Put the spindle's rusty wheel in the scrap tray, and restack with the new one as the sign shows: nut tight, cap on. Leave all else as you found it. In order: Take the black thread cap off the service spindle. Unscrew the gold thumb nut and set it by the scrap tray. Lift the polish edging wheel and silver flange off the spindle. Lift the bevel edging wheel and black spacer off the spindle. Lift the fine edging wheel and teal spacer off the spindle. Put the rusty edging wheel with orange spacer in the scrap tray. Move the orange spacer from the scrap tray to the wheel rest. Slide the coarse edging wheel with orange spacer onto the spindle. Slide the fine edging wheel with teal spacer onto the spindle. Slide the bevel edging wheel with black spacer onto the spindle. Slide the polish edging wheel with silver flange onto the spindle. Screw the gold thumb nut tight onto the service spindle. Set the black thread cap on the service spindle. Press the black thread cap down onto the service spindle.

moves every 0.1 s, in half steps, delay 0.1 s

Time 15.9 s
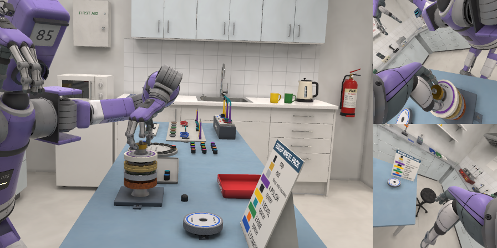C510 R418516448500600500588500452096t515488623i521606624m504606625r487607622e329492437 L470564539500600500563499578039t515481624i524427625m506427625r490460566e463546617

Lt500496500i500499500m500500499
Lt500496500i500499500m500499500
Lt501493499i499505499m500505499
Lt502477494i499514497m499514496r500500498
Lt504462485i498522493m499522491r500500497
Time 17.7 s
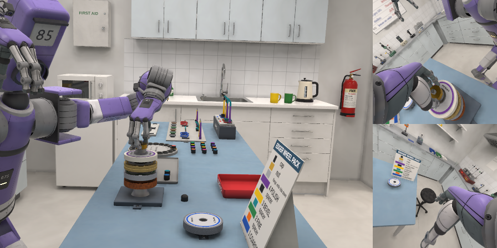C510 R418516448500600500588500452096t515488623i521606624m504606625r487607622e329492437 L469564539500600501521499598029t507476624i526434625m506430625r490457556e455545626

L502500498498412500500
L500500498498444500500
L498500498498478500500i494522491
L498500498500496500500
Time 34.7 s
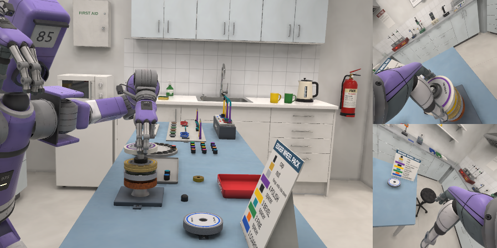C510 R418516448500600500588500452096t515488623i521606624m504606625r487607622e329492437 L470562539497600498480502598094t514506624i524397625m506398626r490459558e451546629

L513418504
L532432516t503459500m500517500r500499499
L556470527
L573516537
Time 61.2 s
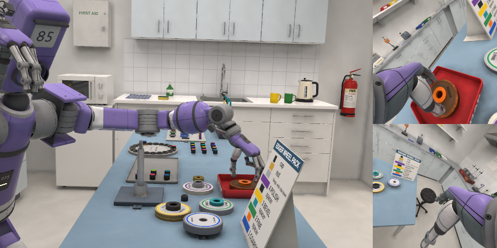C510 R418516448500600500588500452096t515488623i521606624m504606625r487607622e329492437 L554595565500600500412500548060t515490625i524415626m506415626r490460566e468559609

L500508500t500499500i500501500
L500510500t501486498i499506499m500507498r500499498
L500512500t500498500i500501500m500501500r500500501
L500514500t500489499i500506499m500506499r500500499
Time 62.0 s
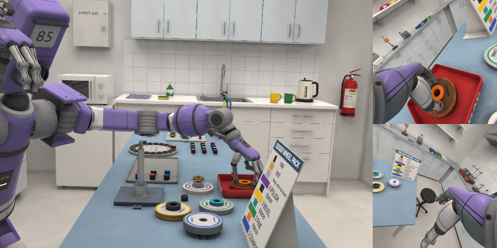C510 R418516448500600500588500452096t515488623i521606624m504606625r487607622e329492437 L554598565500600500412500548053t515487624i523419625m506420625r490460566e467560610

Lt500496500i500503500m500502500
Lt500489500i500509500m500508500
Lt500487500i500512500m500511500
Lt500488500i500512500m500511500
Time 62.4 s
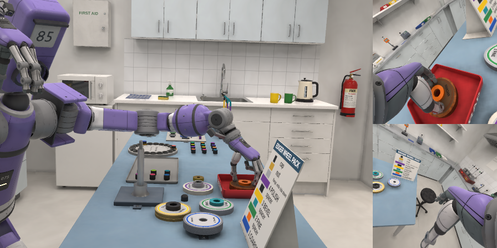C510 R418516448500600500588500452096t515488623i521606624m504606625r487607622e329492437 L554598565500600500412500548045t515484624i523423625m506424625r490460566e467560610

Lt500498500i500501500m500501500
Lt500498500r500500498
Lr500500497
L500502500t501495500i500502500m500502500
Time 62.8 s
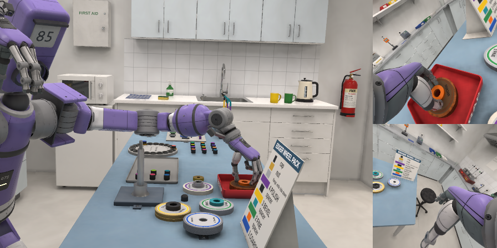C510 R418516448500600500588500452096t515488623i521606624m504606625r487607622e329492437 L554597565500600500412500548039t515481625i524427625m506427625r490460565e467560610

L502498500m500503500r500499498
L502492500r500499498
L500486500t500496499m500503499
L500482500
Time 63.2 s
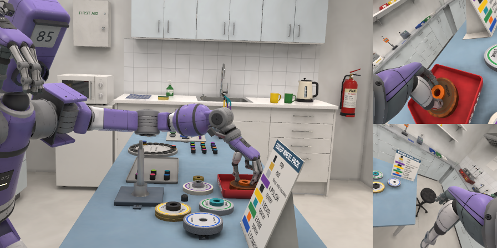C510 R418516448500600500588500452096t515488623i521606624m504606625r487607622e329492437 L554597565500600500412500548037t515480625i524428625m506428625r490459562e468559609

L500482500
L500488500
L500494500
hold
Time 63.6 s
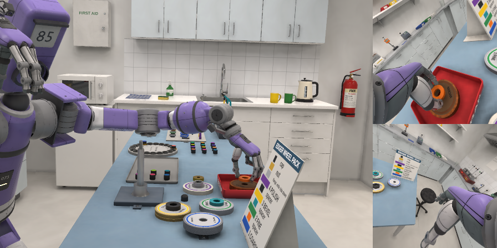C510 R418516448500600500588500452096t515488623i521606624m504606625r487607622e329492437 L554594565500600500412500548037t515480624i524428625m506428625r490459561e468558609

hold
L497486494500502500500
L492472483500506500500
L483468460500510500500
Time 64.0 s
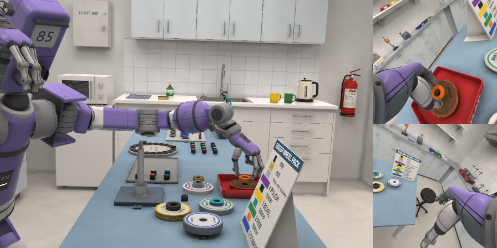C510 R418516448500600500588500452096t515488623i521606624m504606625r487607622e329492437 L554592564500600500413500549037t515480624i524428625m506428625r490459561e468558609

L472472439500514500500e507490491
L464476418500520500500e508490487
L456480407500526500500
L453486399500528500500
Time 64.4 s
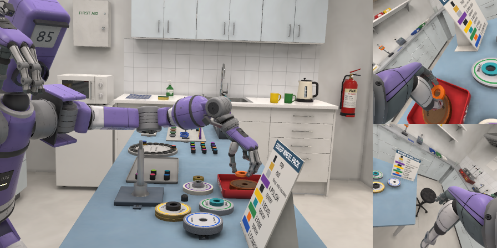C510 R418516448500600500588500452096t515488623i521606624m504606625r487607622e329492437 L547586550500600500419500559037t515480624i524428625m506428625r490459561e470556606

L455490399498528500500
L455494399498530500500
L453496397500532500500
L453498397500532500500
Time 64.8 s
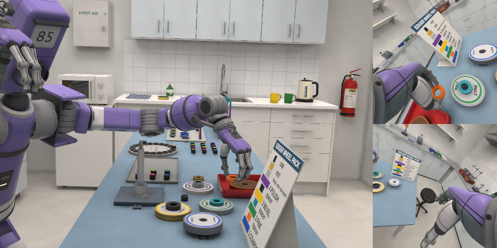C510 R418516448500600500588500452096t515488623i521606624m504606625r487607622e329492437 L537584529500600500434500575037t515480624i524428625m506428625r490459561e474558597

L453500397500532502500e519498445
L453504399500530502500
L453506397498530500500
L456512401498528500500
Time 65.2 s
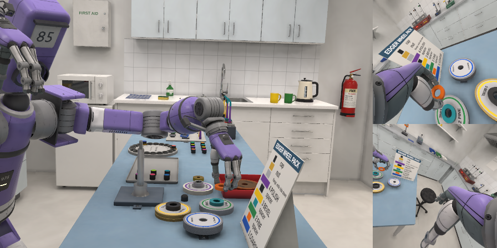C510 R418516448500600500588500452096t515488623i521606624m504606625r487607622e329493437 L526585504500600500455500589037t515480624i524428625m506428625r490459561e478558585

L458516404500524500500
L464518422500518500500
L470520439498516500500
L483522462498510500500
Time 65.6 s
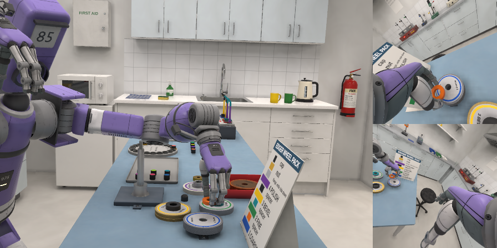C510 R418516448500600500588500452096t515488623i521606624m504606625r487607622e329493437 L519588489500600500468500595037t515480624i524428625m506428625r490459561e479561573

L491522479500506500500
L495514491
hold
hold
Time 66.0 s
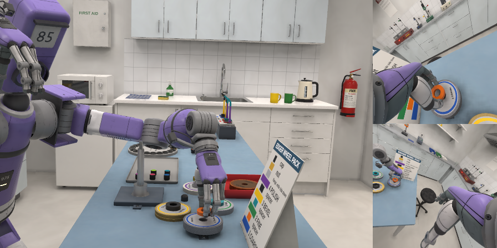C510 R418516448500600500588500452096t515488623i521606624m504606625r487607622e329493437 L517591484500600500472500596037t515480624i524428625m506428625r490459561e479562571

hold
L496508500
L492518501
L494520501
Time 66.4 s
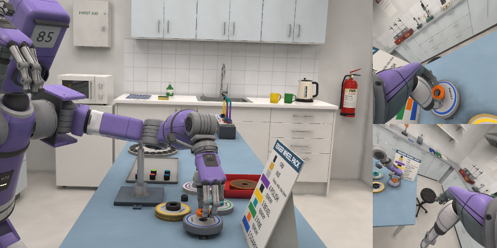C510 R418516448500600500588500452096t515488623i521606624m504606625r487607622e329493437 L516593484500600500472500596037t515480624i524428625m506428625r490459561e479563572

L498516500
hold
L500504500
hold
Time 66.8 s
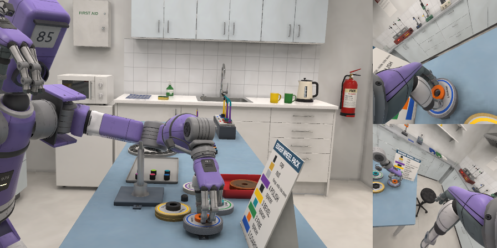C510 R418516448500600500588500452096t515488623i521606624m504606625r487607622e329493437 L516595484500600500472500596037t515480624i524428625m506428625r490459561e478564572

hold
Lt499498500i500501500m500501500
L500502500t500499500i500501500m500501500
Lt500501500i500499500m500499500
L500498500t500502500i500498500m500498500
L500488500t500503500i500497500m500497500
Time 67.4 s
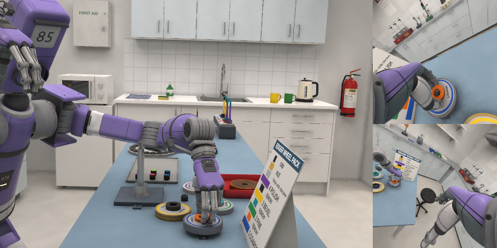C510 R418516448500600500588500452096t515488623i521606624m504606625r487607622e329493437 L516595484500600500472500596038t515481625i524427626m506428625r490459561e478564572

L500478500498500502500t500503500i500496500m500497500e502484502
L502478502493500511500t500508500i500491500m500492500r500501502
L504488503489500522500t500512500i500487500m500487500r500501503
L504494503489500528500t500516500i500484500m500483500r500501503
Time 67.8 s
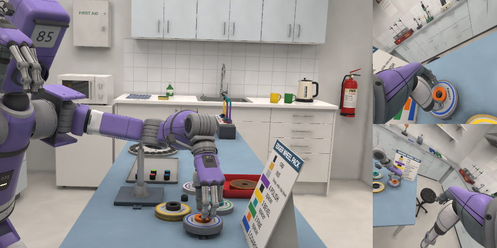C510 R418516448500600500588500452096t515488623i521606624m504606625r487607622e329492437 L516592484494600497472501596051t515487625i524420626m506421625r490459562e479563572

L504496501490502529500t500517500i500483500m500482500r500500503
L504498501491502529500t501517499i500487500m500482500
L504502501491500527500t501512498i500491499m500487500
L502502502494500517500i500493498
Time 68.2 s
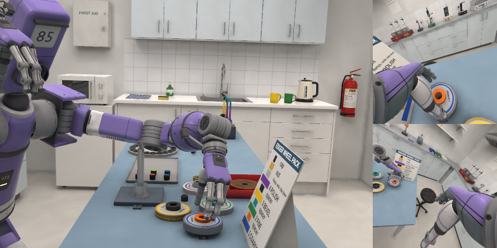C510 R418516448500600500588500452096t515488623i521606624m504606625r487607622e329492437 L516591485471595489472503596096t515510624i524399626m506397626r490460566e479564568

L500502500499500506500t500503499
hold
hold
hold
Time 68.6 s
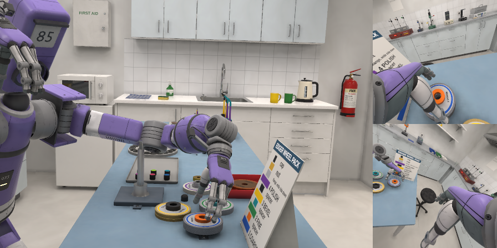C510 R418516448500600500588500452096t515488623i521606624m504606625r487607622e329492437 L516591485468594489472502596096t515513623i524394624m506394626r490460566e478564567

hold
L500510502
L502522502
L502532502
L500534500
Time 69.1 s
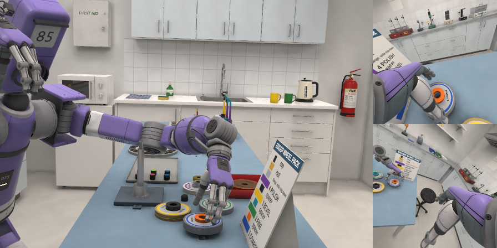C510 R418516448500600500588500452096t515488623i521606624m504606625r487607622e329492437 L516594485468594489472502596096t515513623i524394624m506394626r490460566e478566567

L500528500
L500518500
L500510500
hold
